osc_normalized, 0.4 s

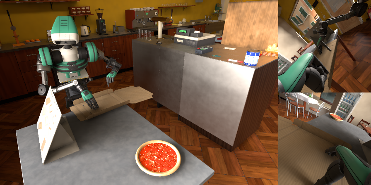R 534 60 797, 1 26 -96, 99 15 5, 96, tips 15 -12 123, 21 106 124, 5 107 125, -13 107 121, -28 104 102. L 356 254 854, 22 -26 -94, -58 74 -34, 0, tips 21 -44 80, 17 -47 124, 6 -44 74, -10 -40 66, -22 -39 59. Base. Camera 1814 -181 1532, -79 41 -46, 47 88 -3

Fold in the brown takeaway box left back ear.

[0.000, 0.000, 0.000, 0.000, 0.000, 0.000, -1.00, 0.000, 0.000, 0.000, 0.000, 0.000, 0.000, 0.000, 0.000, 0.000, 0.000, 0.000, 0.000, 0.000, 0.000, 0.000, 0.072, 0.048, -0.211, 0.004, 0.007, -0.016, 1.00, 0.000, 0.000, 0.000, 0.000, 0.000, 0.000, 0.000, 0.000, 0.000, 0.000, 0.000, 0.000, 0.000, 0.000, 0.000, 0.000, 0.000, 0.000]
